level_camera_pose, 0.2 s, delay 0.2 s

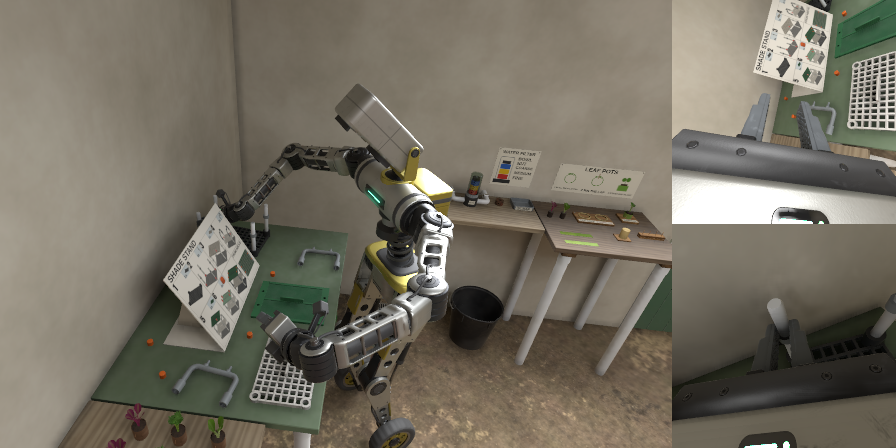R -461 955 1424, -85 45 26, 30 1 95, 15. L -102 712 674, -53 38 75, 55 83 -3, 34. Base. Camera 1073, 4 55 84, 100 -6 0
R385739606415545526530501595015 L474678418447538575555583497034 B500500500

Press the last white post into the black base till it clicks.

R385739606415546526530501595034 L473678419447539575556583496034
